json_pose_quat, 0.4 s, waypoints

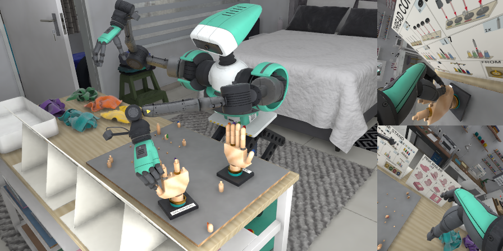R 461 -302 1192, 0 -1 -100, 100 0 0, 96, tips 15 -12 123, 21 106 124, 4 106 125, -13 107 122, -28 104 102. L 671 203 930, -31 15 -94, -69 -71 12, 0, tips 16 -38 124, 16 -54 126, 6 -45 63, -10 -43 56, -22 -42 51. Base. Camera 1126 875 1512, -60 -67 -44, -72 69 -6
{"right": {"position": [0.461, -0.302, 1.192], "rotation": [0.002, 0.707, 0.707, -0.002], "gripper": 0.096, "thumb": [0.015, -0.012, 0.123], "index": [0.021, 0.106, 0.124], "middle": [0.004, 0.106, 0.125], "ring": [-0.013, 0.107, 0.122], "little": [-0.028, 0.104, 0.102]}, "left": {"position": [0.671, 0.203, 0.930], "rotation": [0.008, -0.909, 0.378, 0.176], "gripper": 0.000, "thumb": [0.016, -0.038, 0.124], "index": [0.016, -0.054, 0.126], "middle": [0.006, -0.045, 0.063], "ring": [-0.010, -0.043, 0.056], "little": [-0.022, -0.042, 0.051]}, "base": [0.000, 0.000, 0.000]}

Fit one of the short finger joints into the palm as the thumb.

{"left": {"position": [0.669, 0.203, 0.924], "rotation": [0.005, -0.908, 0.377, 0.180], "thumb": [0.017, -0.054, 0.118], "index": [0.019, -0.036, 0.119], "little": [-0.021, -0.042, 0.052]}}
